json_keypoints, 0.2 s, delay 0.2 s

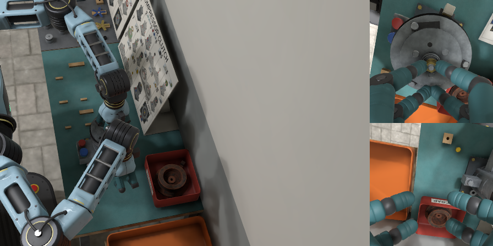R 369 -315 237, 0 0 -100, -9 100 0, 32, tips 19 -24 109, 19 24 109, -19 24 110, -19 -24 109. L 407 -130 203, 0 0 -100, 96 27 0, 8, tips 19 12 131, 19 -12 131, -19 -5 130, -19 5 130. Base. Camera 135 -960 1553, 30 48 -82, 93 -35 13
{"right": {"points": [369.6, -315.3, 356.8, 371.5, -341.2, 236.8, 367.0, -289.1, 236.9], "thumb": [18.6, -24.5, 109.1], "index": [18.6, 24.0, 109.0], "middle": [-18.6, 24.2, 109.5], "ring": [-18.6, -23.7, 108.6]}, "left": {"points": [407.0, -129.7, 323.4, 419.9, -126.1, 203.3, 393.3, -133.6, 203.4], "thumb": [18.8, 11.6, 130.5], "index": [18.6, -12.2, 130.8], "middle": [-18.6, -5.4, 129.8], "ring": [-18.6, 5.4, 129.8]}, "base": [0.0, 0.0, 0.000]}

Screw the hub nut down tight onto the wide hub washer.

{"right": {"points": [369.5, -315.5, 356.8, 371.5, -341.5, 236.7, 366.9, -289.2, 236.8], "thumb": [18.6, -24.6, 109.2], "index": [18.6, 24.2, 109.0], "middle": [-18.6, 24.1, 109.7], "ring": [-18.6, -24.3, 108.3]}, "left": {"points": [388.9, -125.0, 322.7, 395.7, -132.1, 202.7, 381.1, -118.4, 202.7], "thumb": [18.8, -4.0, 123.5], "index": [18.6, 11.4, 119.2], "middle": [-18.6, 14.2, 118.2], "ring": [-18.6, -14.2, 118.2]}, "base": [-0.1, 0.1, 0.000]}
